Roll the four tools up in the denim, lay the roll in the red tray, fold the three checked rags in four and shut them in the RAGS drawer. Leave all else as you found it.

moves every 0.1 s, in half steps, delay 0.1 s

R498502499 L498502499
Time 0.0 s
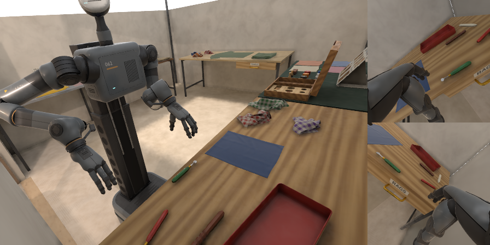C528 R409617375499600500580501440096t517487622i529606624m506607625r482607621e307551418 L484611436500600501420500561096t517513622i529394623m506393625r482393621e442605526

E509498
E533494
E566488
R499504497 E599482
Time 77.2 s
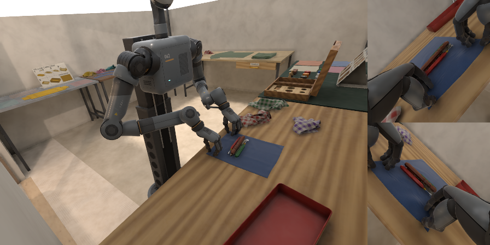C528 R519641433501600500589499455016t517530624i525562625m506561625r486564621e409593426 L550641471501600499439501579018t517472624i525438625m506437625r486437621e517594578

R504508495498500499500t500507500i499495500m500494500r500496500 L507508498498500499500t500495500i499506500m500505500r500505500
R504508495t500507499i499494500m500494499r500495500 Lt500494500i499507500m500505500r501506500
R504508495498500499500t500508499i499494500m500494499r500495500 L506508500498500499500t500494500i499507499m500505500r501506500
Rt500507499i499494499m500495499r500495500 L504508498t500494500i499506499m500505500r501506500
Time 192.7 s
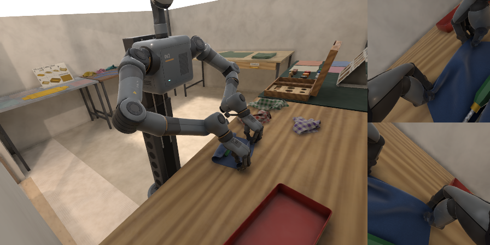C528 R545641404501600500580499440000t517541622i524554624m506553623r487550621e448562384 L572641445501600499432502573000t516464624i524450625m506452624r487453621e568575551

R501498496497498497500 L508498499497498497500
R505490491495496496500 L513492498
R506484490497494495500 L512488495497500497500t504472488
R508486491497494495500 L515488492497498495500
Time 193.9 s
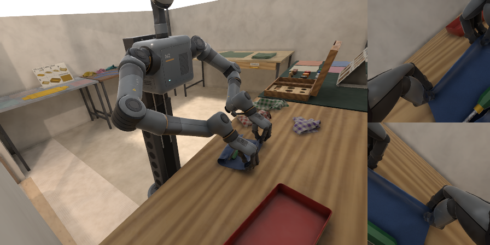C528 R552636398507600496584492447000t517542622i524554624m506553623r487550621e448559382 L581636440506600494428509569000t516464624i524450625m506451624r487453621e568575549

hold
hold
hold
hold
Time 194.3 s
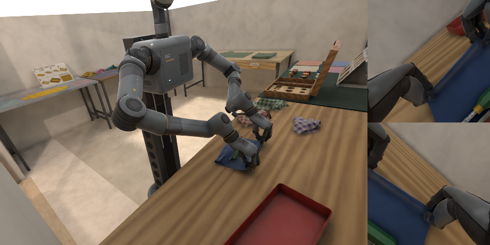C528 R552636398507600496584492447000t517542622i524554624m506553623r487550621e449558382 L582636439506600494427508568000t516464624i524450625m506451624r487453621e569575548

L502504504500500500500
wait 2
L503504503
R498508499 L503508503
R500512500502500504500 L502510501503500503500
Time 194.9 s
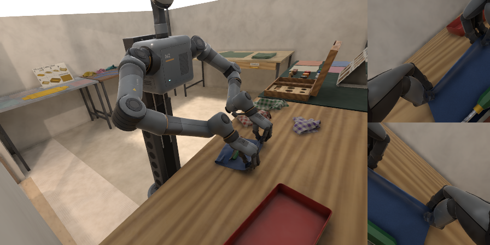C528 R552636398507600496584492447000t517542622i524554624m506553623r487550621e449558382 L582636439506600494427509568000t516464624i524450625m506451624r487453621e568575548

R500516500 L500512500505500504500
R503514500502500504500 L498512499
R500510500 L498510499502500501500
L500504500502500501500
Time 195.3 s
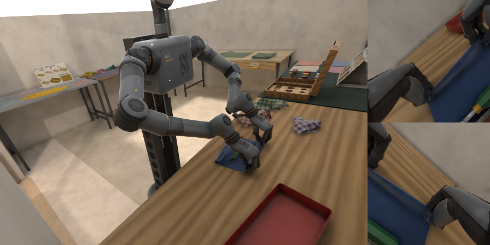C528 R553639398504600497585495447000t517542622i524554624m506553623r487550621e450559383 L582638439504600496427506568000t516464624i524450625m506451624r487453621e568576547

hold
hold
Rt503520492
Rt502512495i499492496m500500499r500504500
Rt500496500i500505499m500508501r499508500
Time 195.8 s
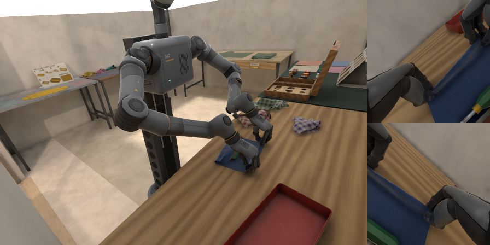C528 R553639398504600497585495447000t517542622i524554624m506553623r487550621e450559383 L582638439504600496427505568000t516464624i524450625m506451624r487453621e569576547

Rt500485502i501513500m500514501r498519501
Rt500482502i501513500m500513501r499514500
Ri501510501r499509500
Rt500495501i500504501
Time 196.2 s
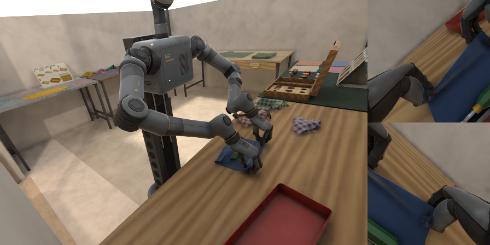C528 R552639398504600497585495447023t517528623i525566624m506567624r486566621e450559383 L582638439504600496427505568000t516464624i524450625m506451624r487453621e569576547

Rt500499500i500501500
Ri500499500
Rm500499500
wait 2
R498492499
R497480497
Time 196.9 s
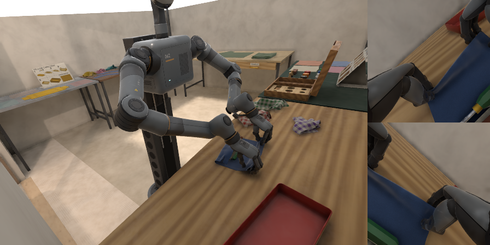C528 R552639398504600497585495447026t517525623i525568625m506568624r486568621e450559383 L582638439504600496427505568000t516464624i524450625m506451624r487453621e569576547

R495468493
R492462494
R491464492
R491470495
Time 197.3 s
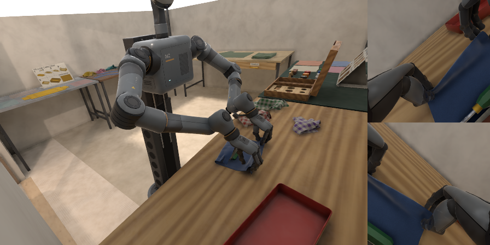C528 R551633397504600497585495447026t517525623i525568625m506568624r486568621e448556381 L582638439504600496427505568000t516464624i524450625m506451624r487453621e569576547

R489480501
R481490507e485486496
R464496522498498496500e471490497
R445496537497496495500
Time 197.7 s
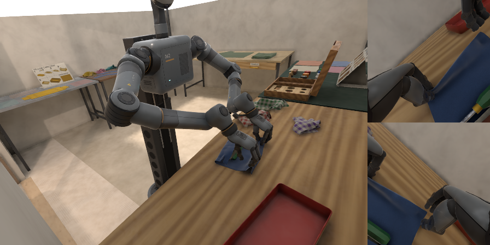C528 R549627397504600497585495447026t517525623i525568625m506568624r486568621e445552380 L582638439504600496427505568000t516464624i524450625m506451624r487453621e568575547

R427498549495494493500
R422498555495494490500
R421500556495496490500e440498509
R428502554496498492500e450498510
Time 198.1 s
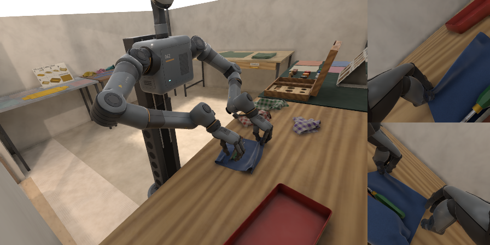C528 R535626406510599494586488450026t517525623i525568625m506568624r486568621e433552381 L582638439504600496427505568000t516464624i524450625m506451624r487453621e569576547

R442504550496498492500
R453508549495500493500
R467510558495500493500
R478514570496502492500
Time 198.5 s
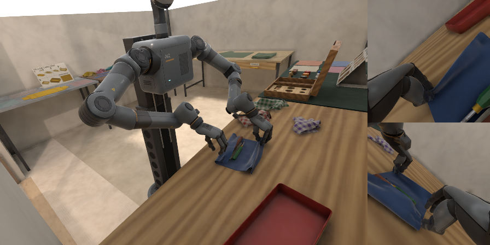C528 R522626417517598490586481452026t517525623i525568625m506568624r486568621e424553383 L582638439504600496427505568000t516464624i524450625m506451624r487453621e569576547

R488516576495502490500e518564523
R495520577495502490500e528568526
R505522572496502492500
R511524562497504495500
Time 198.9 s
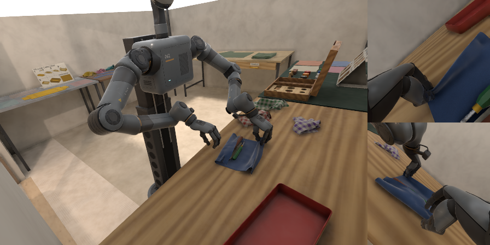C528 R519629433524596487583473452026t517525623i525568625m506568624r486568621e426566388 L582638439504600496427505568000t516464624i524450625m506451624r487453621e569576547

R515522547497504495500
R517522535498504496500
R519524527497504497500
R520526522
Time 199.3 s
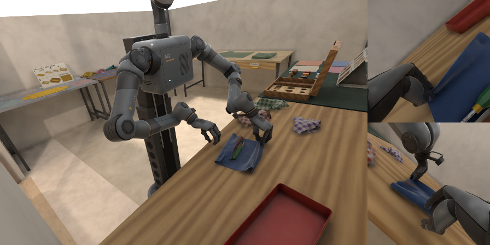C528 R522633444527595484581468450026t517525623i525568625m506568624r486568621e432579396 L582638439504600496427505568000t516464624i524450625m506451624r487453621e569576547

R520528520500504497500e527524520
R521528515500504497500
R518524510498504499500
R515518504
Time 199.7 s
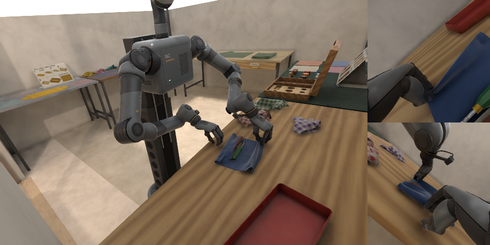C528 R526639448528594481579466448026t517525623i525568625m506568624r486568621e438585401 L582638439504600496427505568000t516464624i524450625m506451624r487453621e569576547

hold
Rt501498501 L500504500
hold
Rt502497502
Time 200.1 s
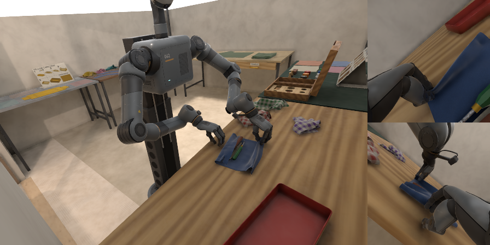C528 R528640449528594481578466448024t516528623i525568625m506568624r486568621e440586402 L581638439504600496427505568000t516464624i524450625m506451624r487453621e568576547

R503512497t502496502
R504512495
R508512494t503495501
R512514489
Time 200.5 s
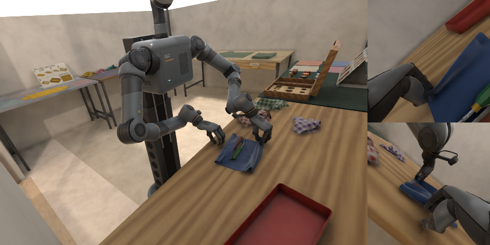C528 R528639449528594481578466448025t515527624i525568625m506568624r486568621e440586402 L581638439504600496427505568000t516464624i524450625m506451624r487453621e568576547

R516514487
R517514486t503497501
R517516486
R516516484
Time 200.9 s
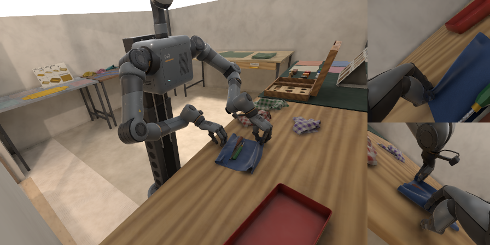C528 R531639447528594481578466448027t517525624i525568625m506568624r486568621e441586402 L581638439504600496427505568000t516464624i524450625m506451624r487453621e568576547

R514516483
R513516485t501498500
R510516488
R506516490t500499500
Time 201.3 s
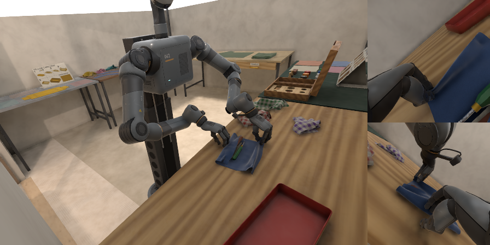C528 R534639446528594482578467448027t519524624i525568625m506568624r486568621e442586401 L581638439504600496427505568000t516464624i524450625m506451624r487453621e568576547

Rt499499500
hold
Rt498499500
Rt498499501
Rt498499501
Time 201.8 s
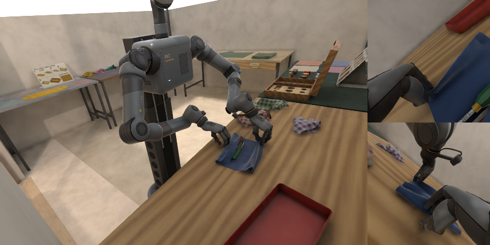C528 R534639445528594482578466448026t518525623i525568625m506568624r486568621e442586401 L581638439504600496427505568000t516464624i524450625m506451624r487453621e568576547

R501512493499502502500t498499501
R502512494502502504500
R504510493504500508500t498498501e506494492
R504506493507500511500t498498500e508492491
R502504494508502512500
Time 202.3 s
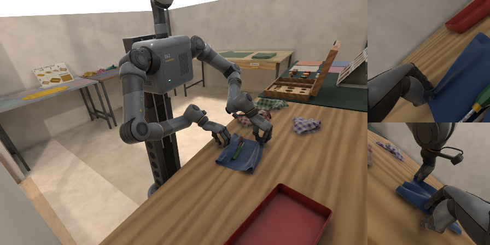C528 R534640445525595483579470446025t517526624i525568625m506568624r486568621e443585401 L581638439504600496427505568000t516464624i524450625m506451624r487453621e568576547

R501500496508502512500t498498500
R503496497508502512500t498498500
R504494498507502511500t500499500
R508494496507502511500t501501500
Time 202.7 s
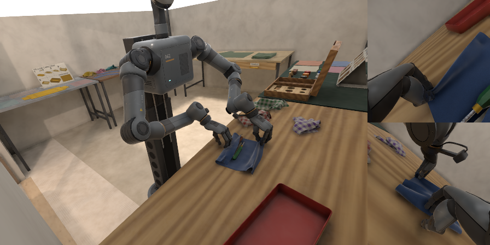C528 R535639444516598489580481443027t516525624i525568625m506568624r486568621e444585400 L582638439504600496427505568000t516464624i524450625m506451624r487453621e569576547

R512496492507502511500
R513496490506502508500
R512494492506502508500
R512494492506504508500
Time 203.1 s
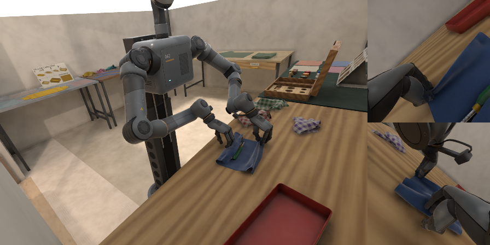C528 R537638443508599494580490442026t516525624i525568625m506568624r486568621e446584400 L582638439504600496427505568000t516464624i524450625m506451624r487453621e569576547

R512494492505502507500
R511494493505502507500
R508494494505500507500
R509492492505500507500
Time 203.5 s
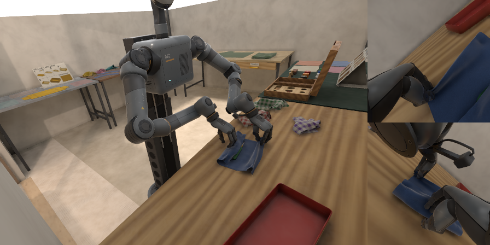C528 R539636442503600498580497440026t516525624i525568625m506568624r486568621e448584399 L582638439504600496427505568000t516464624i524450625m506451624r487453621e569576547

R509492492505500507500
R508492494503500505500e512490492
R507496495
R503498497502500501500
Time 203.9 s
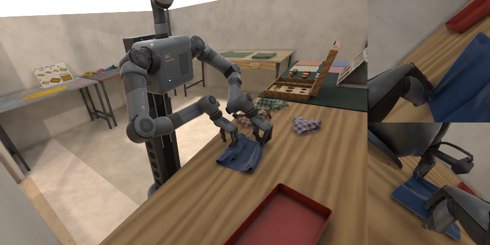C528 R541634440498600502580503440026t516525624i525568625m506568624r486568621e450582398 L582638439504600496427505568000t516464624i524450625m506451624r487453621e568576547

hold
hold
hold
R495496496498500499500
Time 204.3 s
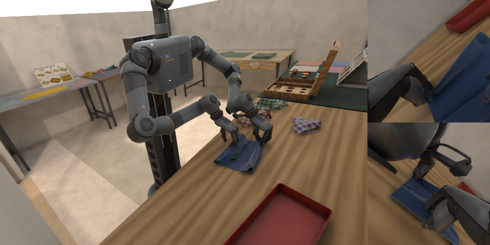C528 R541634440497600503580504440026t516525624i525568625m506568624r486568621e451582398 L582638439504600496427505568000t516464624i524450625m506451624r487453621e568576547

R490490494
R479488490497500497500
R471488488497500495500
R461494488497500495500
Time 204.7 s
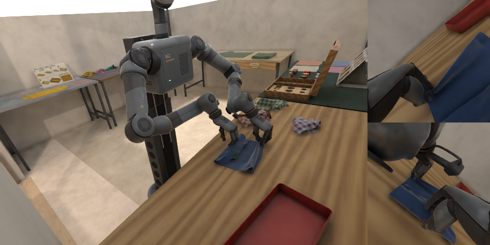C528 R539632439498600501580502440026t516525624i525568625m506568624r486568621e448581396 L582638439504600496427505568000t516464624i524450625m506451624r487453621e568576547

R452504488495500496500
R449512489494500495500
R451516490495500493500e452484491
R464520493495500493500
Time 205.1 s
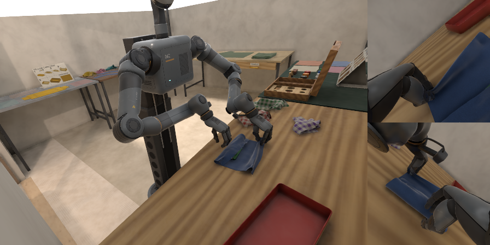C528 R529631436503600498580497440026t516525624i525568625m506568624r486568621e438578394 L582638439504600496427505568000t516464624i524450625m506451624r487453621e568576547

R481524495497500495500
R494530495495500496500
R500532494
R504524495500500497500
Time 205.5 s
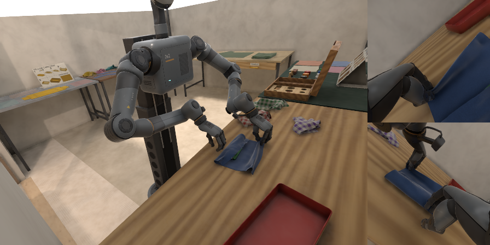C528 R524636434507600494580491440026t516525624i525568625m506568624r486568621e432577394 L582638439504600496427505568000t516464624i524450625m506451624r487453621e569576547

R505512494
R508504494
R511500493500500503500
R513498490
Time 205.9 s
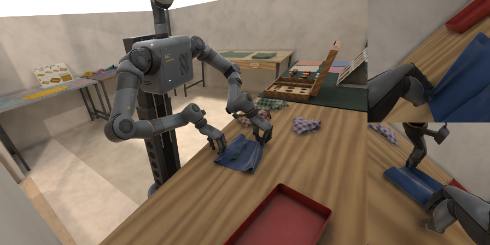C528 R525639433508600494579490440026t516525624i525568625m506568624r486568621e432578395 L582638439504600496427505568000t516464624i524450625m506451624r487453621e569576547

R515498489503500503500
R513498490503500503500
R511498491502500504500
R509498492502500504500
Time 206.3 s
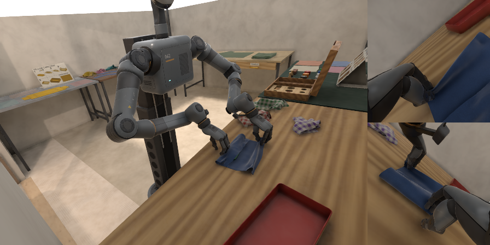C528 R528638431506600496580493440026t516525624i525568625m506568624r486568621e434577394 L582638439504600496427505568000t516464624i524450625m506451624r487453621e569576547

R510496495503500503500e512490492
R510494495505500504500e512490492
R508492494505500507500
R508490494505500507500
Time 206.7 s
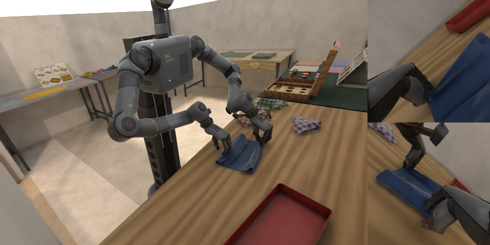C528 R530637430503600498580496440026t516525624i525568625m506568624r486568621e436576393 L582638439504600496427505568000t516464624i524450625m506451624r487453621e568576547

R508488494505500507500
R507490495503500505500
R504494495502500504500
hold
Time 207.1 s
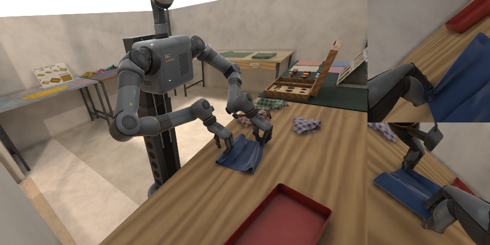C528 R532635429498600502580503440026t516525624i525568625m506568624r486568621e438574391 L582638439504600496427505568000t516464624i524450625m506451624r487453621e568576547

hold
hold
R502490494500498500500t500495500i501505500m500506500r499506500
R507478485500496500500t500489500i501511500m500511500r499511500
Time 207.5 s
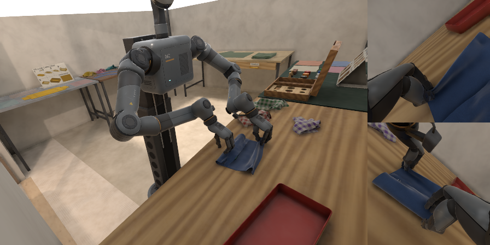C528 R532634428497600502580503440026t516525624i525568625m506568624r486568621e439574391 L582638439504600496427505568000t516464624i524450625m506451624r487453621e568576547

R512474473500496500500t500486500i501514500m500514500r499512500
R517480465500494500500r499510500
R522490456
R527496452500496497500e504476485
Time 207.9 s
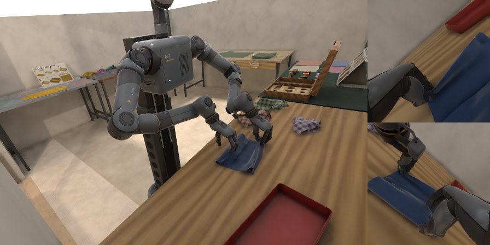C528 R534629423497600502582504443052t516513624i527581625m506581624r484581621e438570388 L582638439504600496427505568000t516464624i524450625m506451624r487453621e568576547

R530500449
R531502448497498497500
R533502449497498497500
R533504452498498496500
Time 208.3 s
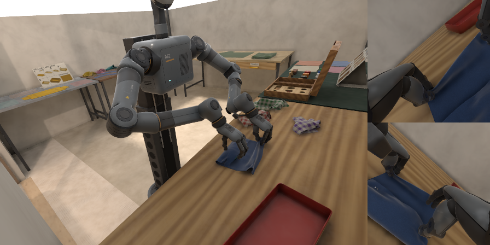C528 R541628412498600501583502444056t516511624i527583625m506583624r484583621e440566386 L582638439504600496427505568000t516464624i524450625m506451624r487453621e569576547

R536506454
R535512462498498499500
R529516472500496500500e520496498
R520518480e514496499
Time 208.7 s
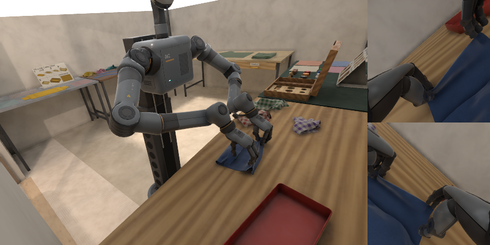C528 R548630402500600500584500446056t516511624i527583625m506583624r484583621e443565385 L582638439504600496427505568000t516464624i524450625m506451624r487453621e569576547

R509514489
hold
hold
hold
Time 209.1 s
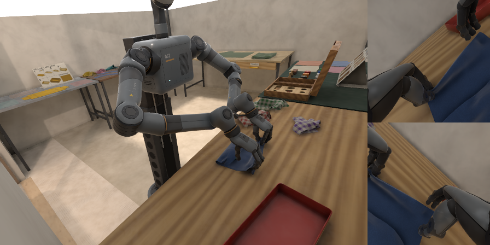C528 R551632400500600500585501447056t516511624i527583625m506583624r484583621e445565385 L582638439504600496427505568000t516464624i524450625m506451624r487453621e568576547

R505506497
R512510492500502500500
R518514491500504500500
R519516490500506500500
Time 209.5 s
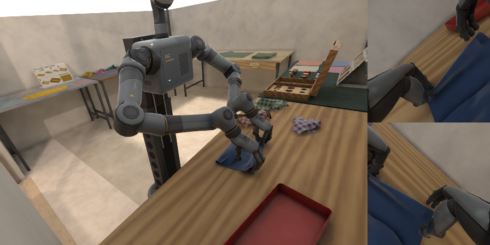C528 R552633399500600500584501446056t516511624i527583625m506583624r484583621e446566386 L582638439504600496427505568000t516464624i524450625m506451624r487453621e568576547

R512520492
R504520495
R500520500
R499520502
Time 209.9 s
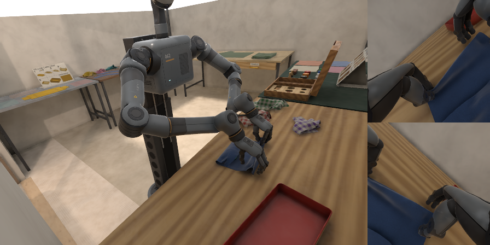C528 R555637397500600500583501444056t516511624i527583625m506583624r484583621e449568387 L582638439504600496427505568000t516464624i524450625m506451624r487453621e568576547

R499522502
R500522500
R500520500
R500514500
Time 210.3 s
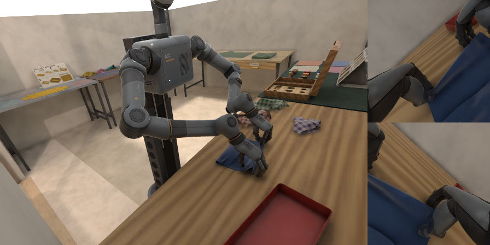C528 R555641397500600500583501444056t516511624i527583625m506583624r484583621e449570388 L582638439504600496427505568000t516464624i524450625m506451624r487453621e568576547

R499510502t501500500
hold
hold
hold
